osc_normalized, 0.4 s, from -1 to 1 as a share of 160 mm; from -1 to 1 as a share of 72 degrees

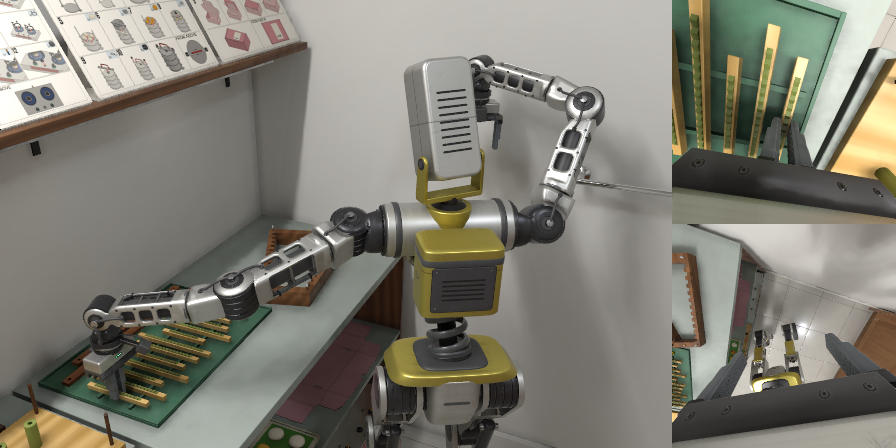R 376 -147 433, 0 0 -100, 0 -100 0, 110. L -82 760 32, 0 0 -100, -89 47 0, 11. Base. Camera -1227 342 960, 90 -6 -42, -7 -100 -1

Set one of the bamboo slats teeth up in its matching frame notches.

[0.000, 0.000, 0.000, 0.000, 0.000, 0.000, -1.00, 0.074, -0.057, 0.272, 0.000, 0.000, 0.000, 1.00, 0.000, 0.000, 0.000]
